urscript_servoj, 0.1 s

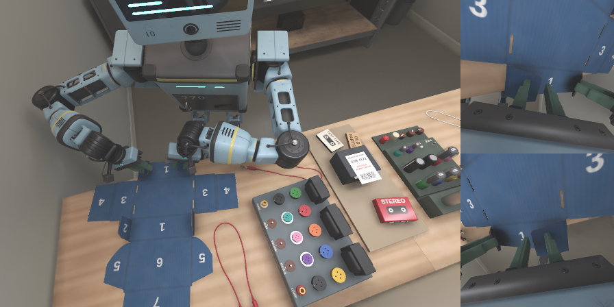R joints 96 67 -71 126 99 -77 48, 392 -221 50, -6 39 -92, 13 -91 -40, 30. L joints 109 13 -87 115 75 -72 110, 373 -88 53, 5 -39 -92, 13 -91 40, 30. Torso joints 399. Base. Camera 744 155 795, -50 -6 -86, -6 100 -3
servoj([1.6802, 1.1617, -1.2447, 2.1978, 1.7202, -1.3387, 0.8398]) # right
rq_move(186) # right
servoj([1.9065, 0.2346, -1.5209, 2.0117, 1.3167, -1.2593, 1.9278]) # left
rq_move(186) # left
set_torso([0.399])
set_base([0.000, 0.000, 0.0000])

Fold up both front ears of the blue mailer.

servoj([1.7533, 1.1918, -1.1917, 2.1549, 1.7971, -1.4560, 0.7987]) # right
servoj([1.9809, 0.2937, -1.4636, 2.0549, 1.4377, -1.3336, 1.9068]) # left
set_base([0.000, 0.000, 0.0002])
